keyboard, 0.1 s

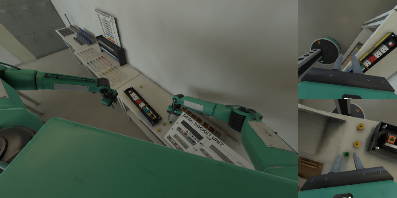R 193 800 342, -14 91 -38, -93 1 36, 37. L -254 623 376, 0 100 0, 37 0 93, 29. Base. Head 14 55. Camera 857, 0 82 57, 100 0 0

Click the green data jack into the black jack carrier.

R> d1 f8 s2
